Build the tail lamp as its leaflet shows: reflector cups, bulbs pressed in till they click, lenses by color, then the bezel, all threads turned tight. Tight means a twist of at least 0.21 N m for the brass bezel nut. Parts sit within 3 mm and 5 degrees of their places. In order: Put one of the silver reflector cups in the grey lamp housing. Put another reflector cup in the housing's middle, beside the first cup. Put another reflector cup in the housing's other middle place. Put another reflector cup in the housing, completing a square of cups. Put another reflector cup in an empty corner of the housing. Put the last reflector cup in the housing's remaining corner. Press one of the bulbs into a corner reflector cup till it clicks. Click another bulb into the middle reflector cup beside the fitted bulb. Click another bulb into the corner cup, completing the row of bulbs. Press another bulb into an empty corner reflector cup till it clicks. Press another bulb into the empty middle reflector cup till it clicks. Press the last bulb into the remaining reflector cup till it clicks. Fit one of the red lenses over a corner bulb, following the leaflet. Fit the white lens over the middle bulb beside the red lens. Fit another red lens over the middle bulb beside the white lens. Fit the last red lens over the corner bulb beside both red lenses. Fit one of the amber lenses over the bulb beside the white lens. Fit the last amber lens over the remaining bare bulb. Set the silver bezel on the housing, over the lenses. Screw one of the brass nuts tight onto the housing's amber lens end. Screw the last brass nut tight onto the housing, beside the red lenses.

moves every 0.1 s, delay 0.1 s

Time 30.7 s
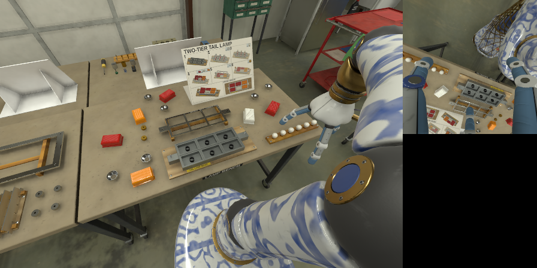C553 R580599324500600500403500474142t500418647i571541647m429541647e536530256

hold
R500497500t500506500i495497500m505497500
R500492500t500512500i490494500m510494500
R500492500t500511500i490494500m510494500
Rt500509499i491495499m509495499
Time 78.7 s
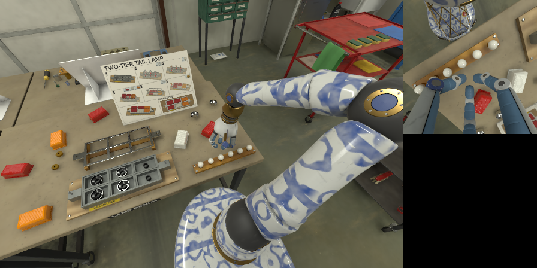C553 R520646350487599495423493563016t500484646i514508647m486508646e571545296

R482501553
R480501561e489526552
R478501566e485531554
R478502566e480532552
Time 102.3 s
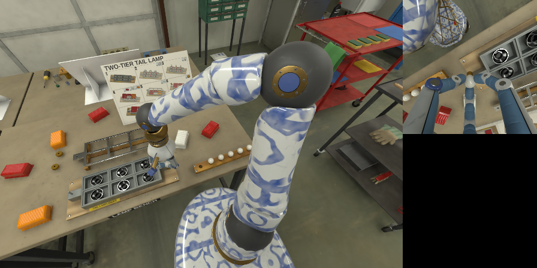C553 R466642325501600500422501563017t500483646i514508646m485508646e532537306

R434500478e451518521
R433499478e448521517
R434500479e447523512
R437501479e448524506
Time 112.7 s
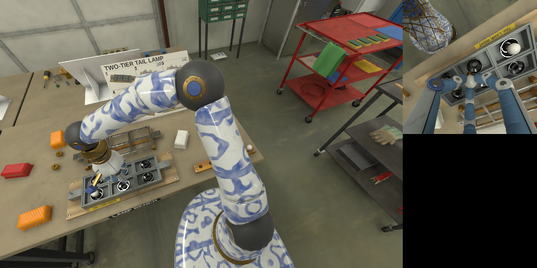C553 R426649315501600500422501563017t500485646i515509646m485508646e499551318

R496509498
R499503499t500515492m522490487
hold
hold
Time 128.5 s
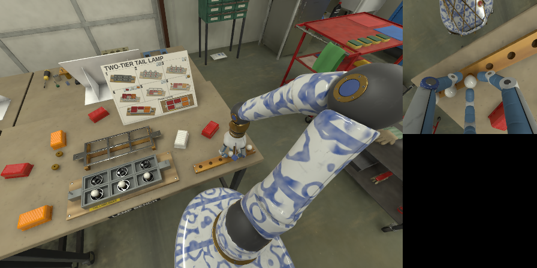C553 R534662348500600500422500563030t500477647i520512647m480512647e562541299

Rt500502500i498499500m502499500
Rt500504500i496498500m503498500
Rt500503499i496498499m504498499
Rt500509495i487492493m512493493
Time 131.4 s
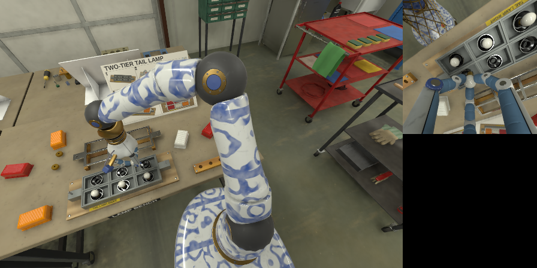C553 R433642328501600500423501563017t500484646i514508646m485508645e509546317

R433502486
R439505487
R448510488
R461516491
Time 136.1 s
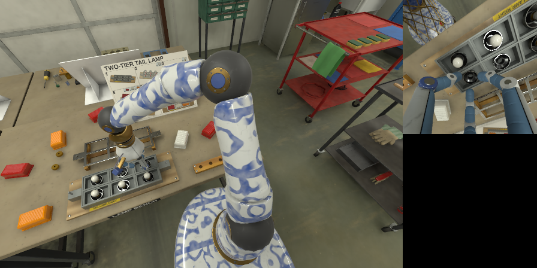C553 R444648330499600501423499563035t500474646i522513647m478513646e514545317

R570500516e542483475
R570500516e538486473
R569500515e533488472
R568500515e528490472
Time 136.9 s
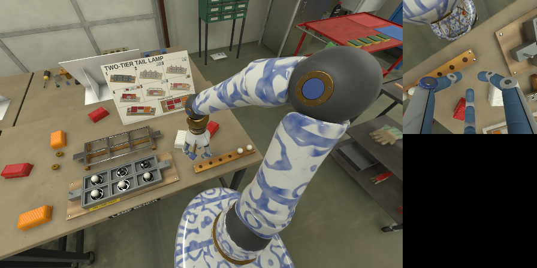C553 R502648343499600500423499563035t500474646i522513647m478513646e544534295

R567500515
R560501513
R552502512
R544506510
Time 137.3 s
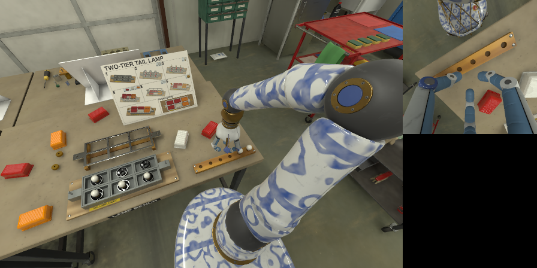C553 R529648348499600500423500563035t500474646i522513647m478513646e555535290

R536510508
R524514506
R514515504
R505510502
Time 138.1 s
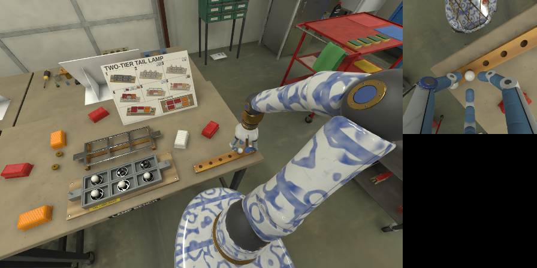C553 R545655352500600500423500563035t500474646i522513647m478513646e564539293

R501517503
R501518503e510510513
R500513501
R500507499
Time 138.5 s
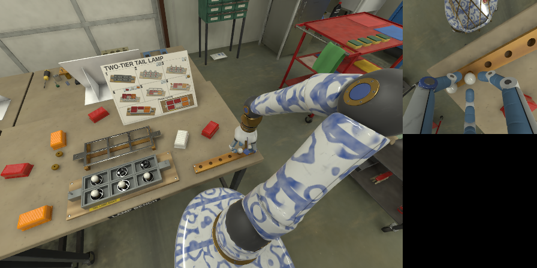C553 R545660352500600500423500563035t500474646i522513647m478513646e566542296

hold
R500500500
Rt500502500i497498500m502499500
Rt500508500i493496500m507496500
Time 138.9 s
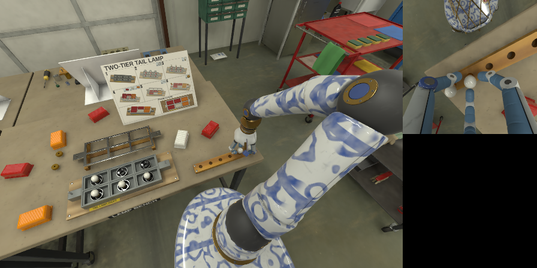C553 R545662352500600500423500563035t500474646i522513647m478513646e567543298

Rt500507500i495497500m505497500
Rt500505498i493496497m506496497
Rt500501500i498499500m501499500
Rt500504500i500500501m499501500
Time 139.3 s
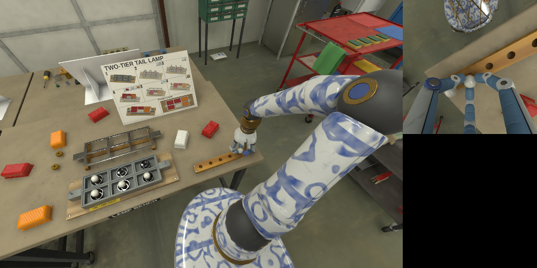C553 R545662352500600500423500563021t500481646i516509646m484509645e567543298

Rt500504499i494497497m506497498
Rt500510495i485491491m515492492
Rt500514492i479487486m521488488
Ri480489488
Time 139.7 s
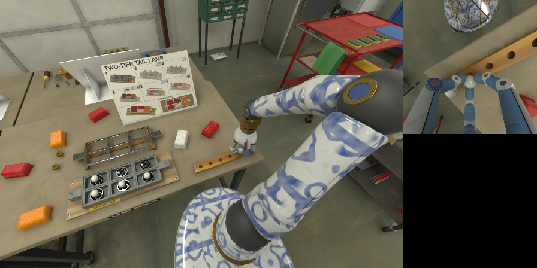C553 R545662352500600500423500563018t500484645i515508645m485508645e567543298

Rm519490489
hold
hold
R500488500
R499476500
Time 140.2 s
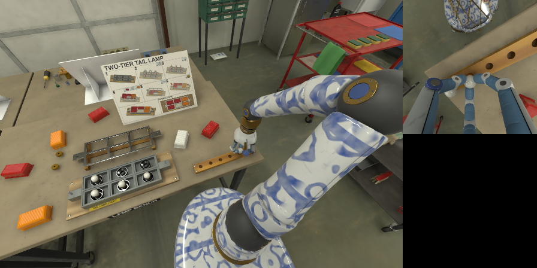C553 R545662352500600500423500563017t500484645i515508645m485508645e567543298

R492463498
R482458496
R463466493e473484482
R446480490e472488493
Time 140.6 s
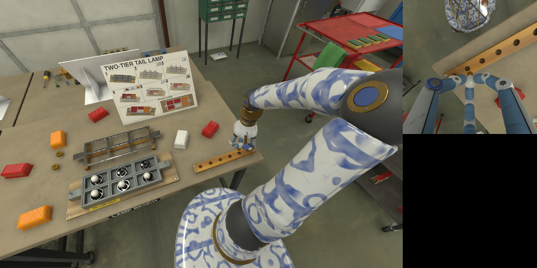C553 R542648352501600501423500563017t500484645i514508645m485508645e559537289

R436491487e472492501
R433497486
R432499486
R433500487
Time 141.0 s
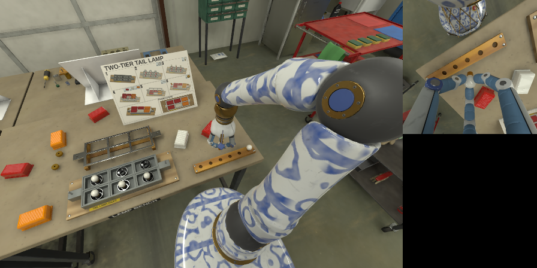C553 R518643347501600500423501563017t500484645i514508645m485508645e547533288

R433500487
R434500487
R432500486e483509532
R432500486
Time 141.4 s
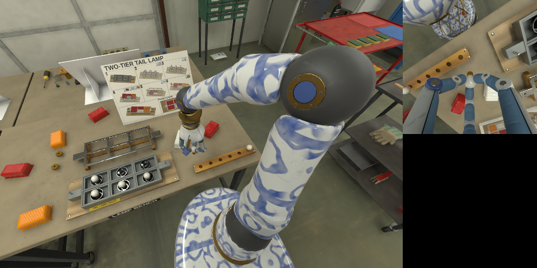C553 R490642342502600500423501563017t500484645i514508645m485508645e538533296

R432500486i481490489m520491488
R433500486
R433500486500499502500
R433501487e460520527
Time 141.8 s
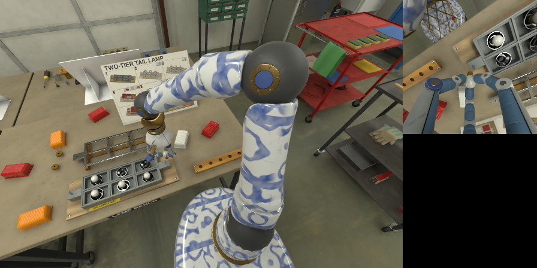C553 R463642337502600500423501563017t500484645i514508645m485508645e526539309

R435502487e458522523
R439503488e457522517
R445506488e458522512
R453510490
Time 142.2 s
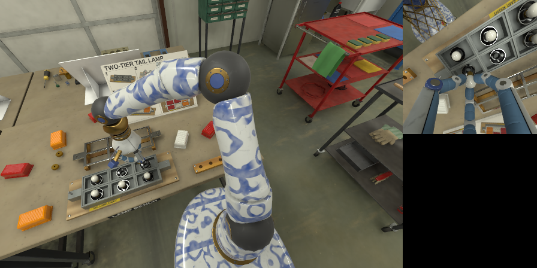C553 R436643332501600500422501563017t500484645i515508645m485508645e509548319

R466517493
R476521495
R486520497
R491515498
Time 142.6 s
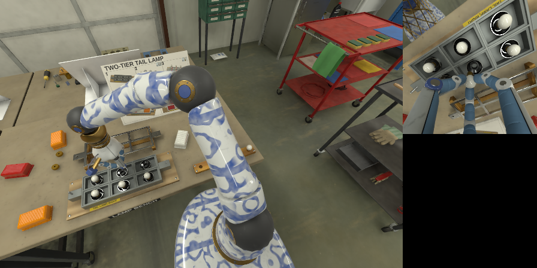C553 R421650329501600500422501563017t500484645i515508645m485508645e495556322

R496509499
hold
hold
hold
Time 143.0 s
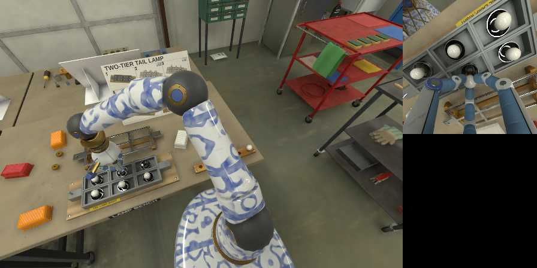C553 R418654328500600500422500563017t500484645i515508645m485508645e492559323

hold
R501501499
R501502499
R501503499
R500504500
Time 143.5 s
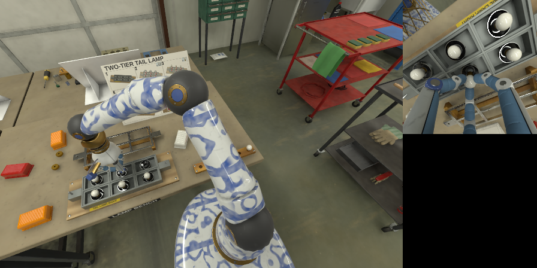C553 R418654328500600500422500563017t500484645i515508645m485508645e493559323

R500505500i481491489m520491488
R500505500
R500505500
R500505500
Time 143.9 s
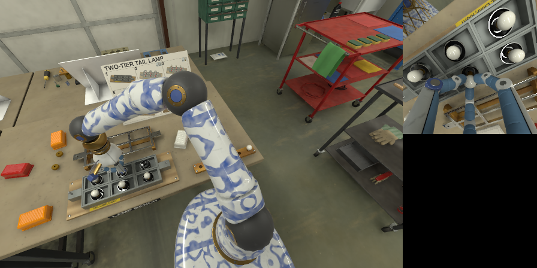C553 R418656328500600500422500563017t500484645i515508645m485508645e492559323

R500506500
R501506500
R501505500
R501504500
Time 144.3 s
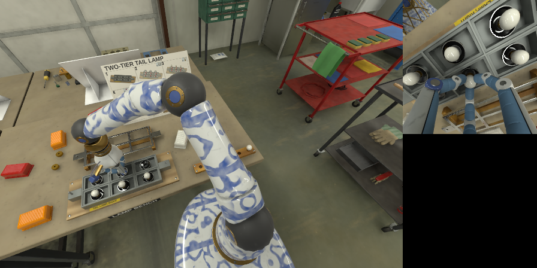C553 R418659328500600500422500563017t500484645i515508645m485508645e491560324

R500506500
R500507501
hold
R501507500
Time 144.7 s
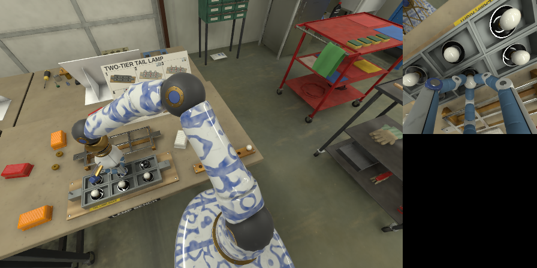C553 R418659328500600500422499563017t500485645i515508645m485508645e491560324

hold
hold
R500503501t500509496i485493493m516493492
R501499501t500503499i495498498m506498498
R501498501t500499500i500501500m499500500
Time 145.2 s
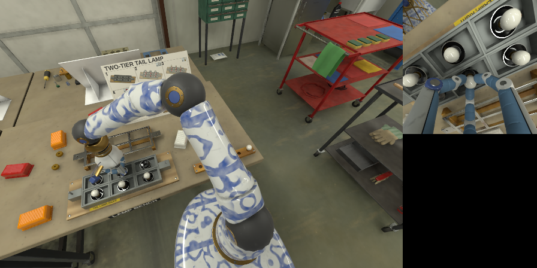C553 R418659328500600500422500563017t500485645i515508645m485509645e491560324

R501495501i501501500m499501500
R505481501t500498499i501501499m498501499e509493499
R514470503t500498500m498501500
R535473507t500494501i504502500m496502501
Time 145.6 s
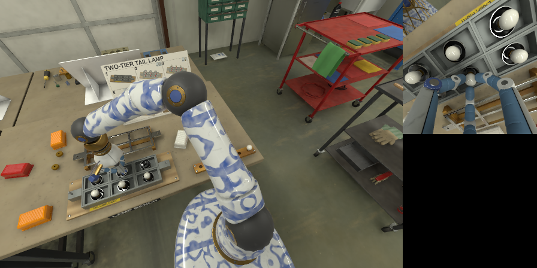C553 R419656328500600500422500563020t500483645i517510646m484509645e493559323

R555483512t500494501i505503501m496502501
R567493515t500494501m496502501
R570498515m497502501e551477488
R570500514t500498501e549480484
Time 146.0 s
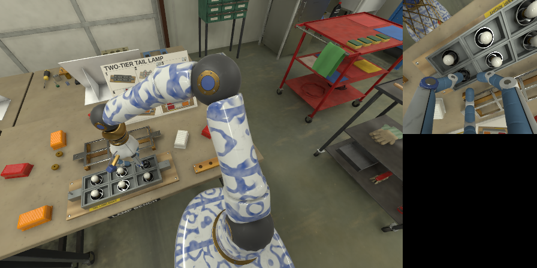C553 R439648332499600501422499563031t500476646i521512646m480511646e510547319

R571500515i501501501e545482479
R570500515e540484475
R570501515e537486473
R570501515m499500500e533489473
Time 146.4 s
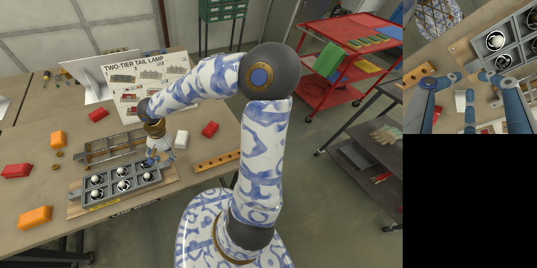C553 R468648338499600501422499563035t500474646i522513647m478513646e530539310

R571500515e529491473
R570500515e526493474
R571500515e524496477
R569500514e523499481
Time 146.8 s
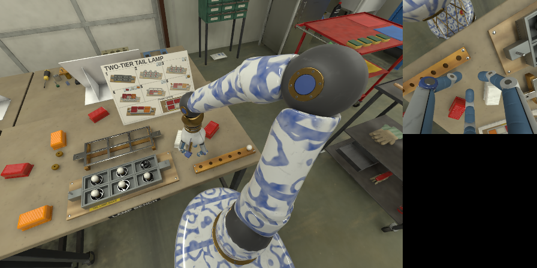C553 R497648344499600500422499563036t500474646i522513647m478513646e543535298

R570500514e524501485
R569500514e526504489
R568500515e527506492
R561501514e525508495
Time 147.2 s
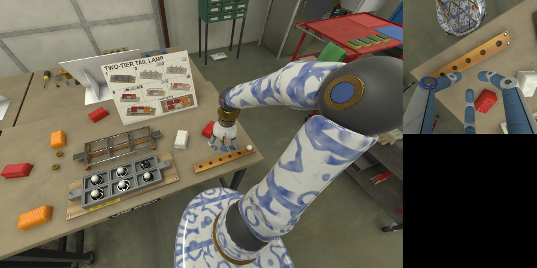C553 R526648350499600500422499563036t500474646i522513647m477513646e554535292

R554503512e523509497
R545507510e521510501
R536510508e519510504
R524514506e515509507
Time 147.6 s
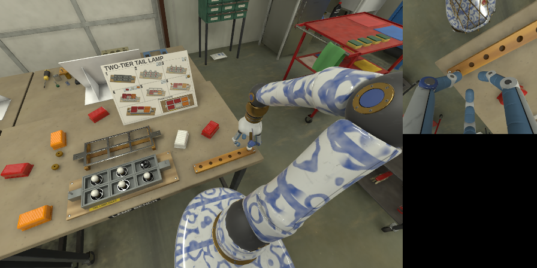C553 R549649355499600500422499563036t500474646i522513647m477513646e565539290

R514515504e510508508
R506511501e504504505
Re501501502
R500500500
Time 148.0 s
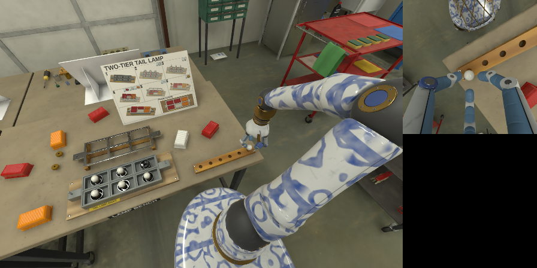C553 R556655356499600500422500563036t500474646i522513647m477513646e570543293

hold
hold
hold
R500509501
R501517503
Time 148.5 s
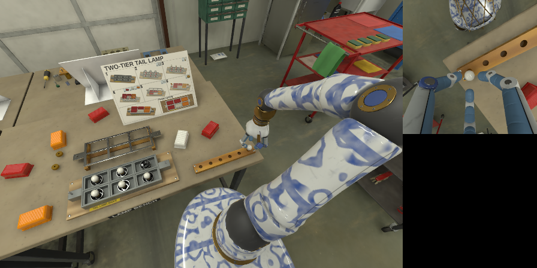C553 R556655356500600500422500563036t500474646i522513647m477513646e570543293

R501518503
R500514501
hold
R500502499
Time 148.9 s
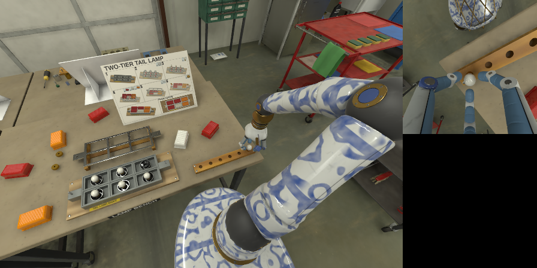C553 R557662357500600500422500563036t500474646i522513647m477513646e572546297

hold
R500500500t500502500i497498500m502499500
Rt500508500i492495500m507496500
Rt500507500i494497499m506497500
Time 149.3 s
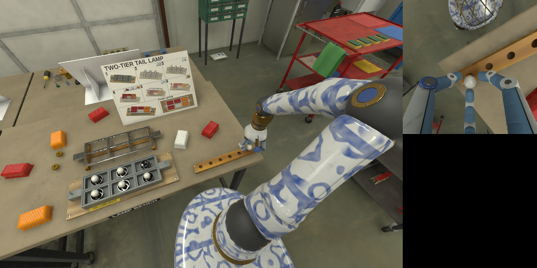C553 R557662357500600500422500563035t500475646i522513647m478513646e572546298

Rt500505498i493496496m507496497
Rt500501500i498499500m501499500
Ri500499500m501500500
Rt500507498i492495497m509496497
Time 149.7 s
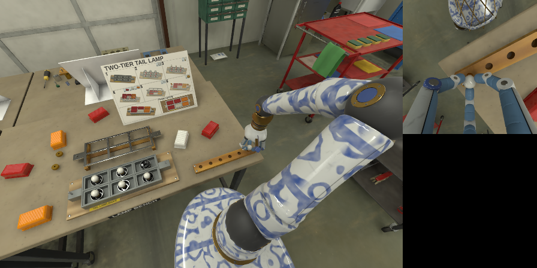C553 R557662357500600500422500563021t500481646i516509646m483509646e572546298

Rt500514494i483490491m517491491
Rt500517491i479489487m520488487
Rt500515492m519489488
Ri481489488
